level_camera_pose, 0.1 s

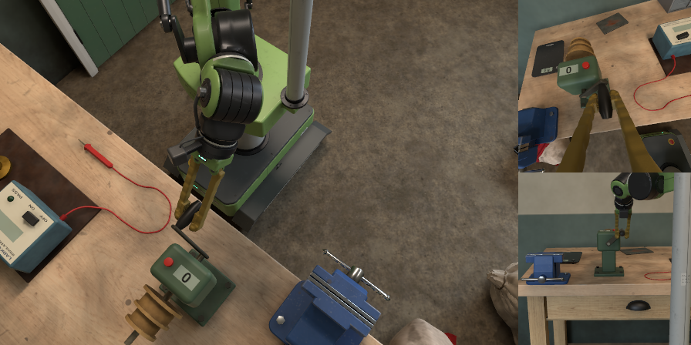R -150 710 223, -37 79 -49, -79 2 62, 20. Camera 1751, -3 92 40, 100 3 0
R462678306463579451421502562020

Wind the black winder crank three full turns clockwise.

R459689309462579452421500562000
